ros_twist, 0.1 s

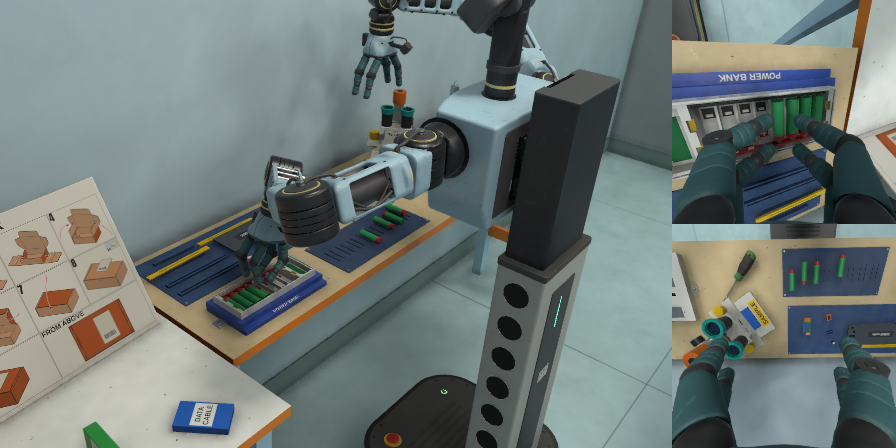R 456 -130 317, 0 0 -100, 0 100 0, 112, tips 19 -66 131, 19 66 131, -19 66 131, -19 -66 131. L 329 407 66, 0 34 -94, 3 94 34, 19, tips 19 18 130, 19 -18 131, -19 -17 131, -19 18 130. Base. Camera -563 1216 901, 56 -66 -51, -75 -66 3

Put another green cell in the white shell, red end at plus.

right_twist: {linear: {x: 0.000, y: 0.000, z: 0.000}, angular: {x: 0.00, y: 0.00, z: 0.00}}
right_gripper: {position: 0.112}
right_thumb: {thumb_x: 0.000, thumb_y: 0.000, thumb_z: 0.000}
right_index: {index_x: 0.000, index_y: 0.000, index_z: 0.000}
right_middle: {middle_x: 0.000, middle_y: 0.000, middle_z: 0.000}
right_ring: {ring_x: 0.000, ring_y: 0.000, ring_z: 0.000}
left_twist: {linear: {x: -0.011, y: -0.206, z: 0.013}, angular: {x: -0.18, y: 0.54, z: -1.73}}
left_gripper: {position: 0.022}
left_thumb: {thumb_x: 0.000, thumb_y: 0.000, thumb_z: 0.000}
left_index: {index_x: 0.000, index_y: 0.000, index_z: 0.000}
left_middle: {middle_x: 0.000, middle_y: -0.010, middle_z: 0.000}
left_ring: {ring_x: 0.000, ring_y: 0.000, ring_z: 0.000}
cmd_vel: {linear: {x: 0.000, y: 0.000}, angular: {z: 0.00}}
